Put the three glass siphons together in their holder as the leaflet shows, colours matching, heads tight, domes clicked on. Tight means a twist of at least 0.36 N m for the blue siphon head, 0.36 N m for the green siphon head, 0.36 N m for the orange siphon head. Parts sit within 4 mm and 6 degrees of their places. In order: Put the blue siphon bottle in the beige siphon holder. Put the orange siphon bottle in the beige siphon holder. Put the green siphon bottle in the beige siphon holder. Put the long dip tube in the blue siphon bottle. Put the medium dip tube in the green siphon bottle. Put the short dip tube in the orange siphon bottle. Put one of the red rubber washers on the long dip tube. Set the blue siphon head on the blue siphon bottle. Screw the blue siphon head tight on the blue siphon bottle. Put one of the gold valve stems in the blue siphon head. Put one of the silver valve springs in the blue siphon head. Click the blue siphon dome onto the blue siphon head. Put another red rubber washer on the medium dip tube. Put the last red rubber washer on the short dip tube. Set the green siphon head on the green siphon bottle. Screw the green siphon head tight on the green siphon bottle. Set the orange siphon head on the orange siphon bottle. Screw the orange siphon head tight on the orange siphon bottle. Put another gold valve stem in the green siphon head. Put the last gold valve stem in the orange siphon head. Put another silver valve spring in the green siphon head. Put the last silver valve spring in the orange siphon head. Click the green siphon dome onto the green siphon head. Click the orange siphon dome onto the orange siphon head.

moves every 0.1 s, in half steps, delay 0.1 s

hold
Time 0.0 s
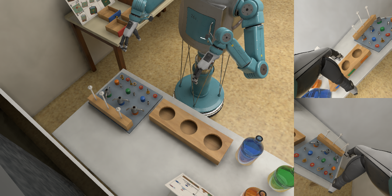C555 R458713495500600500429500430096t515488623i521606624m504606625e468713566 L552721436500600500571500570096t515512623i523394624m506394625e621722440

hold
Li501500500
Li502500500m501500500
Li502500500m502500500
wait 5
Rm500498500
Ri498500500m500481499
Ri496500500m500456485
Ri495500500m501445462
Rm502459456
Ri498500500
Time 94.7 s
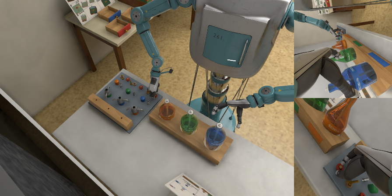C555 R487783451498600497460496408011t515527624i515564625m507543568e473683520 L577748383450558436578500438096t516519619i521387620m504387622e677678381

R500490500
R500474500m500500497
R506452495
R522432486500496500500
R540422472500494500500t501510497m500501498
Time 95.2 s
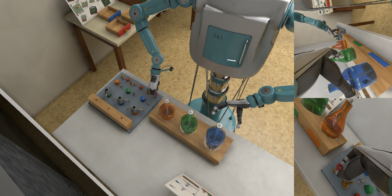C555 R489773450498600497461496408011t515527624i515563625m507544565e471678522 L577748383450558436578500438096t516519619i521387620m504387622e677678381

R556424459500492500500
R565430451500492500500e493504473
R570434444500490500500
R572438441500490500500
R572442438500488500500
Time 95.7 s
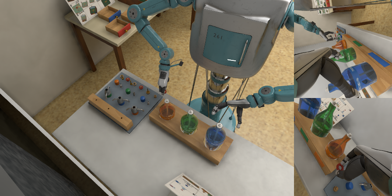C555 R507753435498600497469496405012t515528624i515564626m507545563e470680514 L577748383450558436578500438096t516519619i521387620m504387622e677678381

R571444436500488500500
R571446433500488500500
R570446430500488500500e516538410
R570448427500488500500e520532401
R568450426501488498500e528526397
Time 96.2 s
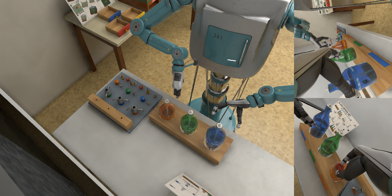C555 R524741419499600497479496402012t515528624i515564626m507545563e474691493 L577748383450558436578499438096t516519619i521387620m504387622e677678381

R567452425500490500500e534520399
R565452424500490500500e539514398
R563452422500490500500e542506397
R562454421500490500500e544498401
R561456419498490499500e549490405
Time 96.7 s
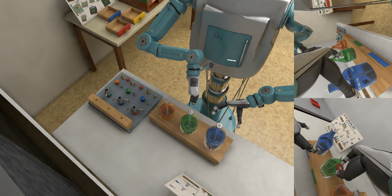C555 R541728399499600497489497401012t515528624i515564626m507545563e485693466 L577748383450558436578500438096t516519619i521387620m504387622e677678381

R561456416498490499500e552484411
R558458416500492500500e555478417
R555458414500492500500
R554460411498494499500
R550466418498494499500
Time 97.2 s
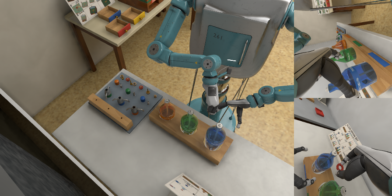C555 R557717377499600497496497400012t515528624i515564626m507545563e500687445 L577748383450558436578500438096t516519619i521387620m504387622e677678381

R539476429
R525488449497498500500
R513502472 L500500500
R505508489
R500508497
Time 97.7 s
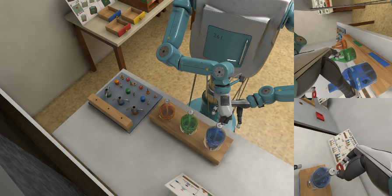C555 R563715365499600497498497400012t515528624i515564626m507545563e509683437 L577748383450558436578500438096t516519619i521387620m504387622e677678381

hold
hold
hold
R500514500
R500528500
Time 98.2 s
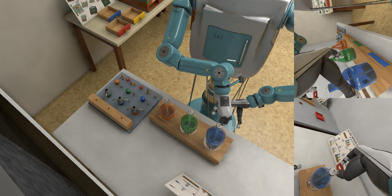C555 R563716365499600496498496400012t515528624i515564626m507545563e509684438 L577748383450558436578500438096t516519619i521387620m504387622e677678381

R500536500
R500536500
R500530500
R500522500e498502503
R500518500
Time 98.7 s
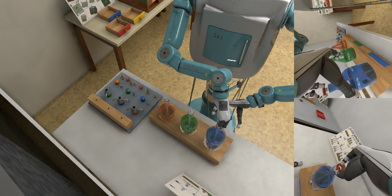C555 R563725365499600496498496400012t515528624i515564626m507545563e509687440 L577748383450558436578500438096t516519619i521387620m504387622e677678381

R498516499
hold
hold
hold
Rt500508499i502492498
Rt499498501i500505501m499497508
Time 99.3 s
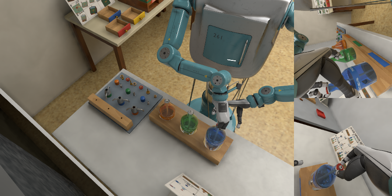C555 R563726365499600496498496400012t515528624i515564626m507545563e509688440 L577748383450558436578500438096t516519619i521387620m504387622e677678381

Rt499481503i501520503m498506539
Rt500472501i504532501m498534558
Rt501467498i505530498m498557550
Ri506522496m501551524
Rt500486497i505513497
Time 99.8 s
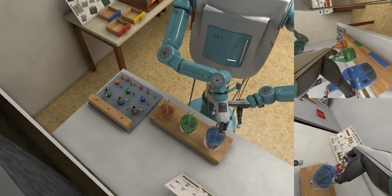C555 R563726365499600496498496400086t515494625i520599626m504591626e509688440 L577748383450558436578500438096t516519619i521387620m504387622e677678381

Rm502516499
Rt500497499
hold
Rm500502500
hold
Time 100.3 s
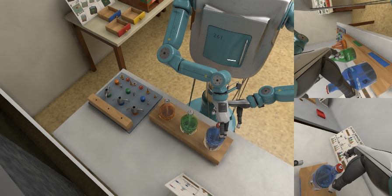C555 R563726365499600496498496400096t515488623i524606624m506607625e509688440 L577748383450558436578500438096t516519619i521387620m504387622e677678381

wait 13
R500484500 L489506487
R499470502t500508501i500497501m500496500 L479512475
R491474506t500514501i500492501m500491500 L469516461
R475486514t500516501i500488501m500487500 L464520454
R452498529t500514500i500491499m500487500 L459522451e461514486
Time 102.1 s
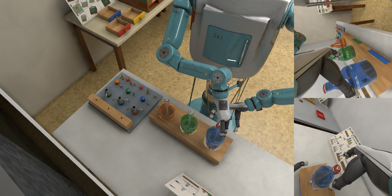C555 R562722366499600496498496400086t515498624i523599626m506600625e507686440 L572750377449557436578500438096t516519619i521387620m504387622e672680379

R430506543t500507500i500495498m500487500 L461522452
R413512553t500506500i500494499m500494500 L466518458
R406514555m500495500e420502570 L477514471
R403516559503500500500i500494500m500496500e422494577 L489508485
R403518559i501500500m500499500e427492583 L496502495
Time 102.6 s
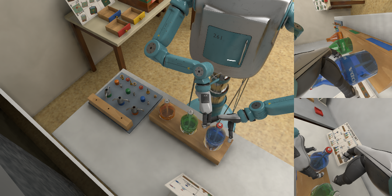C555 R541724378499600496498496400062t515510624i523587625m506586625e487688457 L564755366449558436578500438096t516519619i521387620m504387622e665684378

R403520559t500506500i500498500m500498500e434490588
R403520556t500500501i500497500
R403520556t500504500m500497500
R402522557t500497500m500499500
R402522557
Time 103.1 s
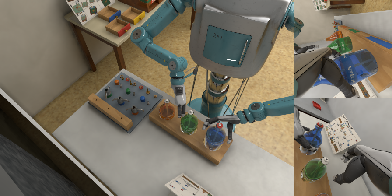C555 R513730394499600497498497400055t515513624i523583625m506583625e472684481 L564755366449558436578500438096t516519619i521387620m504387622e665684378

R405524557m500501500
R405524557503502500500
R403526556
R403526556e481454570
R405528557e486454564
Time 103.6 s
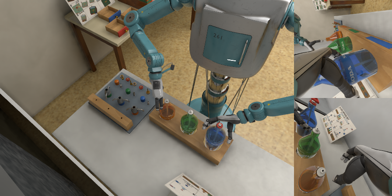C555 R490735408500600498497498400058t515510624i523583625m506583625e465674502 L564755366449558436578500438096t516519619i521387620m504387622e665684378

R405528557e492458556
R405530557
R403532556
R405534557
R406534555
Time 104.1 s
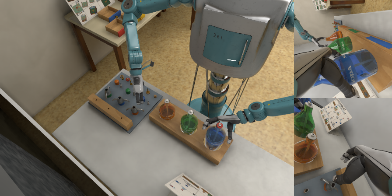C555 R465743422500600498497498400058t515510624i523583625m506583625e464665514 L564755366449558436578500438096t516519619i521387620m504387622e665684378

R406536555
R407540554500502500500
R410542553
R418544549
R430548543
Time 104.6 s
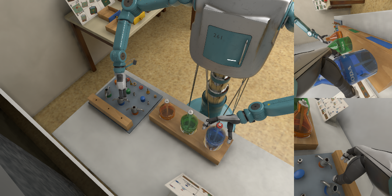C555 R438754438500600498496498400058t515510624i523583625m506583625e465668515 L564755366450558436578500438096t516519619i521387620m504387622e665684378

R453544528
R478536514502500501500
R494520505
R499508502
hold
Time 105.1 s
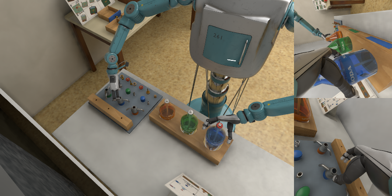C555 R432762442500600498496498400058t515510624i523583625m506583625e466674512 L564755366450558436578500438096t516519619i521387620m504387622e665684378

hold
hold
R500516500500498500500
R500532500
R501544498
R500548500
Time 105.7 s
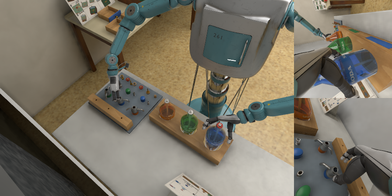C555 R432766442500600498497498400058t515510624i523583625m506583625e468679510 L564755366450558436578500438096t516519619i521387620m504387622e665684378

R500550500
R500548500
R502546501
R500544500
R500534500
